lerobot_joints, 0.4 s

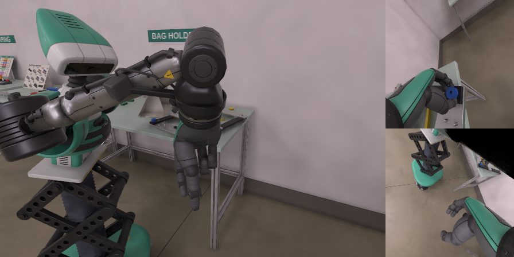R joints 141 61 -114 53 115 -115 -104, 472 -525 304, 6 -34 -94, -16 92 -35, 44, tips 15 17 124, 24 76 125, 6 77 126, -10 40 66, -22 39 60. L joints 121 79 -124 120 63 -45 39, 505 285 44, 0 1 -100, -97 23 0, 23, tips 15 -28 124, 24 -67 126, 6 -64 126, -10 -42 56, -22 -42 51. Torso joints 196. Base. Camera 473 -822 545, 1 92 -38, 100 -2 -2
{"right_j1.pos": 140.9, "right_j2.pos": 61.3, "right_j3.pos": -114.4, "right_j4.pos": 52.7, "right_j5.pos": 115.0, "right_j6.pos": -115.2, "right_j7.pos": -104.4, "right_grip.pos": 46, "right_thumb_x.pos": 15.3, "right_thumb_y.pos": 17.0, "right_thumb_z.pos": 124.2, "right_index_x.pos": 24.0, "right_index_y.pos": 76.3, "right_index_z.pos": 125.3, "right_middle_x.pos": 5.9, "right_middle_y.pos": 76.7, "right_middle_z.pos": 125.6, "right_ring_x.pos": -9.9, "right_ring_y.pos": 40.3, "right_ring_z.pos": 66.3, "right_little_x.pos": -21.6, "right_little_y.pos": 38.8, "right_little_z.pos": 59.7, "left_j1.pos": 121.0, "left_j2.pos": 78.9, "left_j3.pos": -124.2, "left_j4.pos": 119.7, "left_j5.pos": 62.8, "left_j6.pos": -44.8, "left_j7.pos": 39.0, "left_grip.pos": 24, "left_thumb_x.pos": 15.4, "left_thumb_y.pos": -27.8, "left_thumb_z.pos": 124.1, "left_index_x.pos": 24.0, "left_index_y.pos": -67.2, "left_index_z.pos": 125.7, "left_middle_x.pos": 5.6, "left_middle_y.pos": -64.4, "left_middle_z.pos": 125.6, "left_ring_x.pos": -9.7, "left_ring_y.pos": -41.9, "left_ring_z.pos": 56.1, "left_little_x.pos": -22.0, "left_little_y.pos": -41.8, "left_little_z.pos": 51.0, "t1.pos": 195.9, "forward.pos": 0.0, "left.pos": 0.0, "turn_left.pos": 0.0}

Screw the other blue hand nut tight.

{"right_j1.pos": 141.0, "right_j2.pos": 61.4, "right_j3.pos": -114.4, "right_j4.pos": 53.0, "right_j5.pos": 115.0, "right_j6.pos": -115.2, "right_j7.pos": -104.2, "right_grip.pos": 46, "right_thumb_x.pos": 15.3, "right_thumb_y.pos": 17.0, "right_thumb_z.pos": 124.2, "right_index_x.pos": 24.0, "right_index_y.pos": 76.3, "right_index_z.pos": 125.3, "right_middle_x.pos": 5.9, "right_middle_y.pos": 76.7, "right_middle_z.pos": 125.6, "right_ring_x.pos": -9.9, "right_ring_y.pos": 40.3, "right_ring_z.pos": 66.3, "right_little_x.pos": -21.6, "right_little_y.pos": 38.8, "right_little_z.pos": 59.7, "left_j1.pos": 116.1, "left_j2.pos": 77.0, "left_j3.pos": -118.9, "left_j4.pos": 106.0, "left_j5.pos": 107.9, "left_j6.pos": -42.2, "left_j7.pos": -30.8, "left_grip.pos": 8, "left_thumb_x.pos": 18.0, "left_thumb_y.pos": -56.0, "left_thumb_z.pos": 113.5, "left_index_x.pos": 21.6, "left_index_y.pos": -49.3, "left_index_z.pos": 119.8, "left_middle_x.pos": 5.3, "left_middle_y.pos": -49.6, "left_middle_z.pos": 119.4, "left_ring_x.pos": -9.8, "left_ring_y.pos": -42.3, "left_ring_z.pos": 55.7, "left_little_x.pos": -21.8, "left_little_y.pos": -42.1, "left_little_z.pos": 50.5, "t1.pos": 195.7, "forward.pos": -0.1, "left.pos": 0.1, "turn_left.pos": 0.0}
